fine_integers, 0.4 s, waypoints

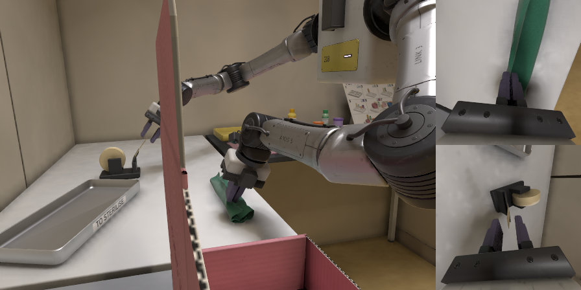R 623 -208 131, 60 10 -79, 78 13 61, 26. L 389 133 45, 36 -30 -88, -93 -12 -34, 2. Base. Camera 464 819 313, -7 -97 -21, -100 7 -3
62331,-20839,13099,17049,20109,6834,2610,38871,13294,4503,-22028,20633,-7528,218,0,0,0

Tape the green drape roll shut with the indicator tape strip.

63044,-20752,12122,17072,20148,6722,2610,38828,13265,4498,-22024,20638,-7538,0,4,4,0
